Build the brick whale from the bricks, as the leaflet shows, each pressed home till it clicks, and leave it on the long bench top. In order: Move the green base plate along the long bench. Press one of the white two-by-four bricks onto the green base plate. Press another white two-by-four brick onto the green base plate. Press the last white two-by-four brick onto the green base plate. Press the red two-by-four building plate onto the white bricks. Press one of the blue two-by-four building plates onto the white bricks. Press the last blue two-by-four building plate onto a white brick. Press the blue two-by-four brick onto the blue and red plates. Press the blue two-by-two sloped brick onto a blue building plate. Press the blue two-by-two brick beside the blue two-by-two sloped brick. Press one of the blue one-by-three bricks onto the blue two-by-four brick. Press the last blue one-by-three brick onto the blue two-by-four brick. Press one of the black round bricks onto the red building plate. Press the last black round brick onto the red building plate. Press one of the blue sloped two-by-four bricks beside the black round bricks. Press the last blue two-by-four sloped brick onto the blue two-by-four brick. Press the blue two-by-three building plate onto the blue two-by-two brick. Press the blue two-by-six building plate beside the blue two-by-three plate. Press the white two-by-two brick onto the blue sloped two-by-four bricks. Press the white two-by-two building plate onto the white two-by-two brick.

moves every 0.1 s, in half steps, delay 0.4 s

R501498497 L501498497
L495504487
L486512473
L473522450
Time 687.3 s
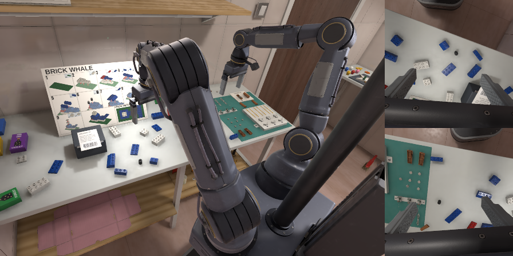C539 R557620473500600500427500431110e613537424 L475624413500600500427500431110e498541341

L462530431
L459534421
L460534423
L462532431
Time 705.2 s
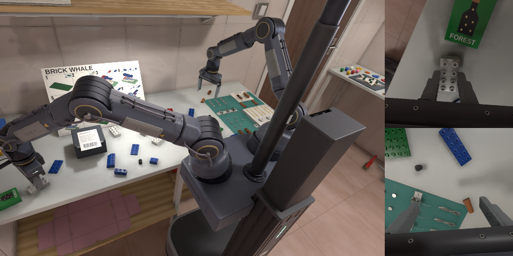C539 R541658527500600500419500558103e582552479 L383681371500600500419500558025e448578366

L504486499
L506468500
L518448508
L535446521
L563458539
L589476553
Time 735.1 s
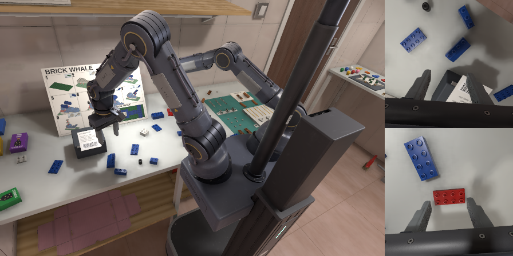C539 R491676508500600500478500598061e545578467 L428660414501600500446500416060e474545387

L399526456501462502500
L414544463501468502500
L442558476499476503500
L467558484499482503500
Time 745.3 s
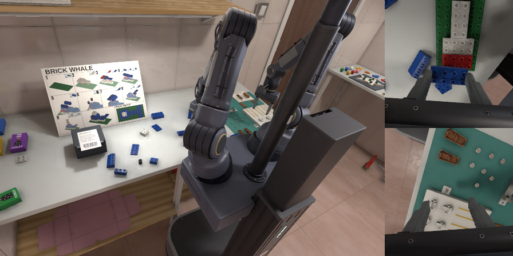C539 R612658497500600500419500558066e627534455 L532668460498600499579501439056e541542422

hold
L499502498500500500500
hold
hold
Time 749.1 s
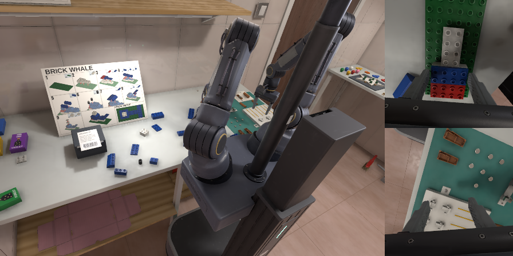C539 R611658497500600500419500558066e626534455 L537677464500600500581500442065e544548430

L409488459500480500500
L389502451500474500500
L384510448500472500500
L381512447500468500500e410498503
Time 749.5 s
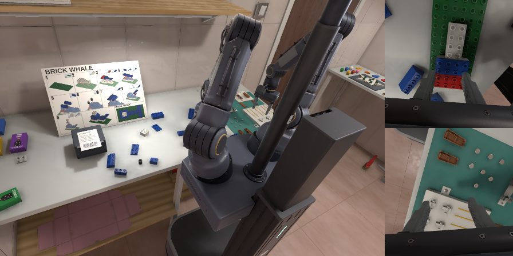C539 R611658497500600500419500558066e626534455 L532671461500600500584500446030e539543424

L378512446501466502500e408502499
L381512447501468502500
L383512447500468500500
L384512448500468500500
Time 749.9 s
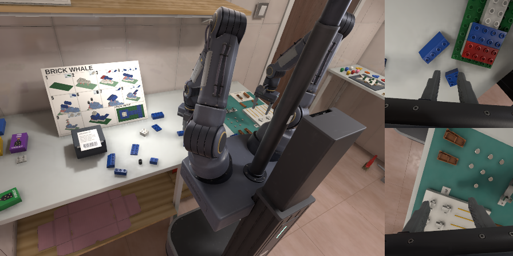C539 R611658497500600500419500558066e626534455 L509671452500600500593500462028e522541424

L386510450499472503500
L399510456499478503500
L414508461500480500500
L426506467500484500500
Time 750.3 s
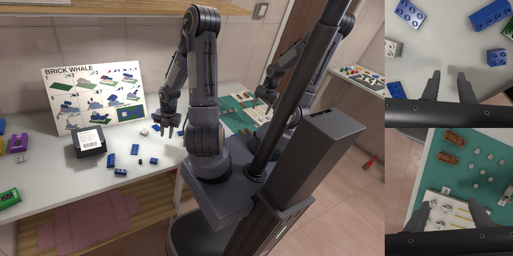C539 R611658497500600500419500558066e626534455 L484674441501600500599499486028e503542422

L446504475501490502500
L464504483501494502500
L482502492
L492500496
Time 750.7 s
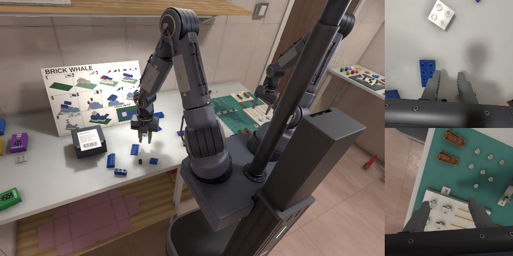C539 R611658497500600500419500558066e626534455 L464676432500600500600500502028e491545419

hold
hold
hold
hold
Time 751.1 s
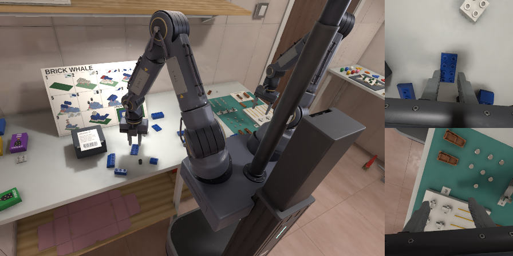C539 R611658497500600500419500558066e626534455 L457677429500600500600500506028e488547418

hold
hold
L502500499
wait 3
L502506499
L502514499
L499524498
L499526498
L501524497
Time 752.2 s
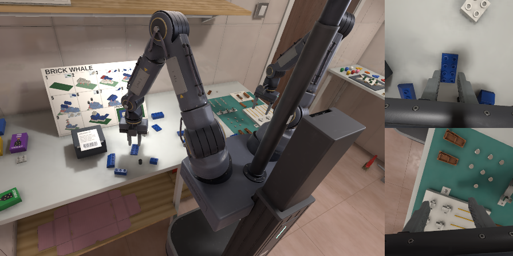C539 R611658497500600500419500558066e626534455 L457677429500600500600500506028e488547418

L501518497
L499512498
L500508500
hold
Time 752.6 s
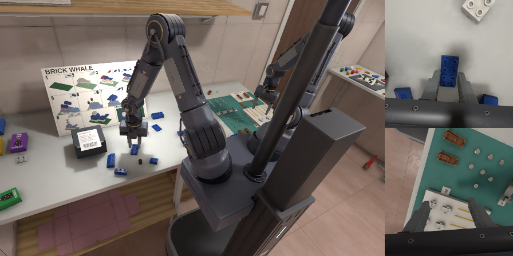C539 R611658497500600500419500558066e626534455 L457682429500600500600500506028e484550421

L502502499500500500483
hold
hold
hold
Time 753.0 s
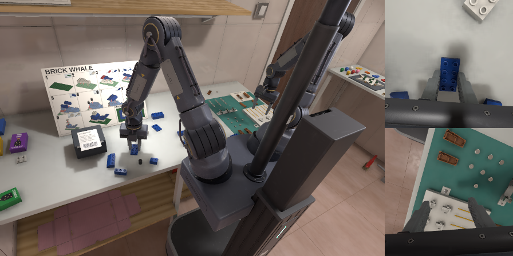C539 R611658497500600500419500558066e626534455 L457684429500600500600500506028e483552421

hold
hold
hold
hold
L502484499
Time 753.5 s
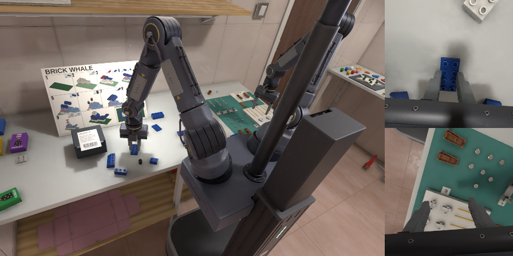C539 R611658497500600500419500558066e626534455 L457684429500600500600500506024e483552421

L504464501500502500500
L520450508500506500500
L541446519500510500500
L572458536500514500500
L601472549500520500500e576474504
L616484556500524500500e579482514
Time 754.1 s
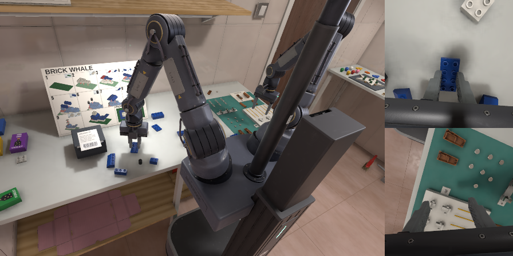C539 R611658497500600500419500558066e626534455 L459678430500600500600500504024e488547419

L622488560500526500500e583488517
L622490560500528500500
L623490558499530498500
L621490558501530497500
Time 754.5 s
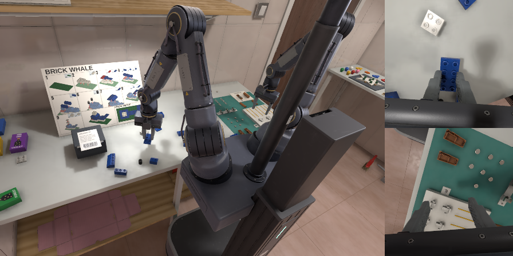C539 R611658497500600500419500558066e626534455 L478671440500600500600500491024e504541420

L619490559502530499500
L619490559500530500500
L624490560499530498500
L616492556501526497500
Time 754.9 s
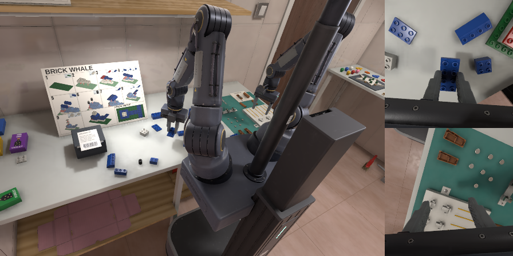C539 R611658497500600500419500558066e626534455 L503669453500600500595500470024e523541423

L609496554502522499500
L591508546500516500500
L569518532500512500500
L541526519501508497500
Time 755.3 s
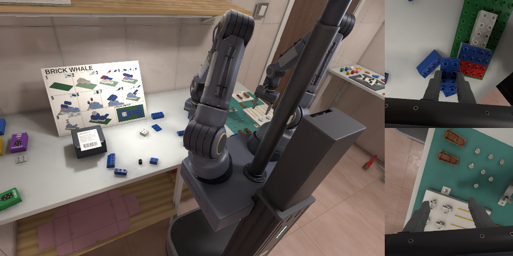C539 R611658497500600500419500558066e626534455 L531668467500600500586500449024e540543424

L518528508501504497500
L504520501
L499508498
hold
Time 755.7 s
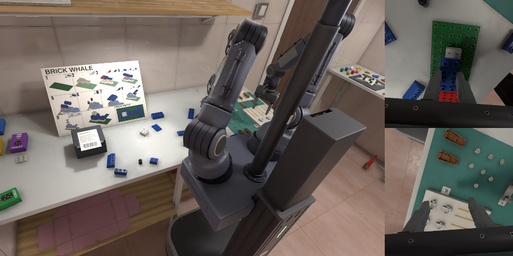C539 R611658497500600500419500558066e626534455 L544671473499600500582500442024e549548428

L499500498
hold
hold
hold
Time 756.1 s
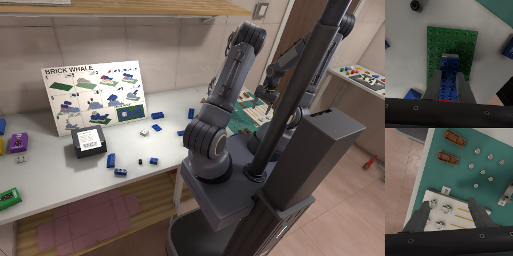C539 R611658497500600500419500558066e626534455 L545674474500600500581500442024e549550430

hold
hold
L497498497
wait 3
L501504496500502500500
L501510496
L499512496500502500500
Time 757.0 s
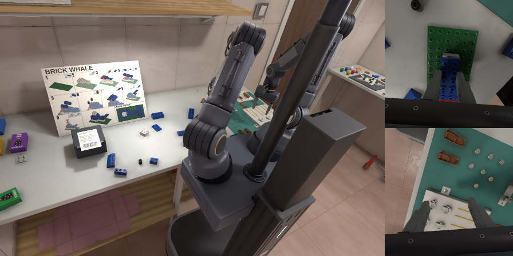C539 R611658497500600500419500558066e626534455 L544674474500600500581500442024e549550430

L499508496
L499506496
L499506496
L499506498
L499508498
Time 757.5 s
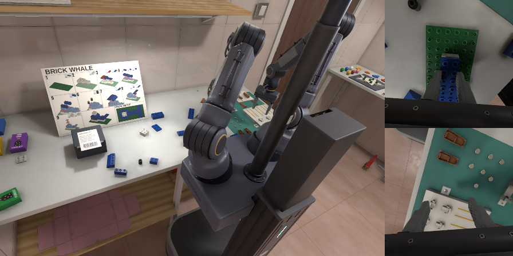C539 R611658497500600500419500558066e626534455 L544676473500600500581500441024e549551432

L499512498
L499516498
L499520498
L499522496
